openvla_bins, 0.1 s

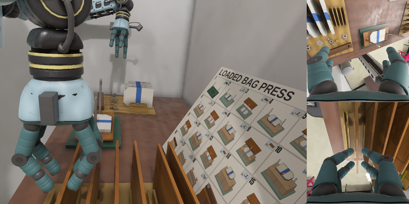R -123 97 310, -6 96 28, 99 1 16, 17, tips 19 -16 131, 19 16 131, -19 16 131, -19 -16 131. L -148 -218 965, -10 99 -11, 1 -11 -99, 112, tips 19 72 128, 19 -71 128, -19 -71 128, -19 72 128. Base. Camera 333, 10 -96 -27

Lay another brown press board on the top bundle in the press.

127 134 130 127 128 128 38 128 128 128 128 128 128 128 128 128 128 128 128 128 128 128 128 128 128 255 128 128 128 128 128 128 128 128 128 128 128 128 128 128 128
